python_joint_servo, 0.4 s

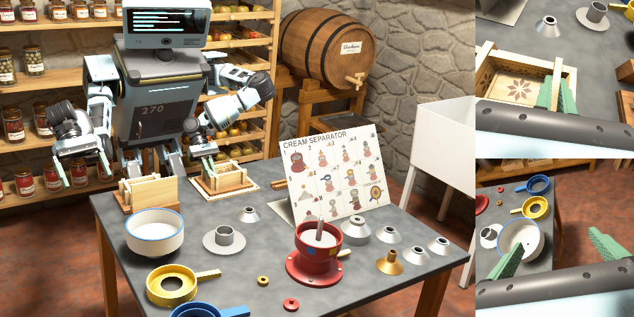R joints 91 15 22 79 16 -98 151, 705 -453 248, 75 12 -65, 15 -99 0, 110. L joints 129 11 -120 119 -148 86 123, 520 27 64, 81 0 -59, 0 -100 0, 11. Torso joints 353. Base. Camera 1888 -671 892, -77 45 -44, 49 87 5
right.servo_j([1.596, 0.263, 0.380, 1.378, 0.274, -1.712, 2.641])
right.gripper.move(0.110)
left.servo_j([2.248, 0.201, -2.090, 2.078, -2.577, 1.499, 2.141])
left.gripper.move(0.011)
torso.move(0.353)
base.move(0.000, 0.000, 0.000)

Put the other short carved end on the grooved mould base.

right.servo_j([1.597, 0.263, 0.380, 1.378, 0.274, -1.712, 2.641])
left.servo_j([2.246, 0.203, -2.089, 2.075, -2.576, 1.493, 2.139])
left.gripper.move(0.040)
